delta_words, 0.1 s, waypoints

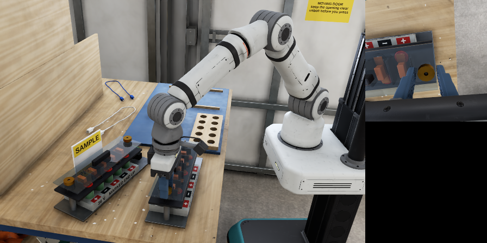R -28 556 676, 0 100 0, -24 0 -97, 35. Camera 667, 1 47 88, 100 -2 0

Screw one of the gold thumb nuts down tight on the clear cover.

R right 0 ccw 51
